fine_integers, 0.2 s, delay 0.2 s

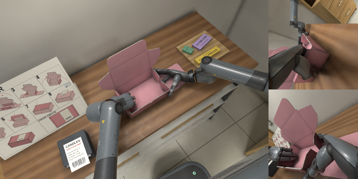R 542 -57 38, -19 95 -26, 98 16 -13, 96, tips 14 -17 120, 33 143 96, 6 146 109, -12 38 105. L 537 134 27, 41 -6 -91, 2 100 -6, 21, tips 18 -26 124, 25 -66 123, 6 -63 124, -14 -48 63. Base. Camera 158 201 858, 46 -15 -88, -43 -90 -7
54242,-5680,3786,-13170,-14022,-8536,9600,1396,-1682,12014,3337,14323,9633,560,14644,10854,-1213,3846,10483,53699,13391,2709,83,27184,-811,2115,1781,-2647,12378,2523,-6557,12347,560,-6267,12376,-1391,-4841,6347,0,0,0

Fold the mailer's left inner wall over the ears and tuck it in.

53763,-5312,3022,-13070,-13984,-8324,9600,1443,-1346,12134,3235,13507,10547,560,14289,11089,-1195,3478,10298,53755,13106,2741,-56,27258,-1241,629,2197,-6017,10997,2543,-6632,12317,560,-6257,12379,-1364,-4534,6108,1,0,-1
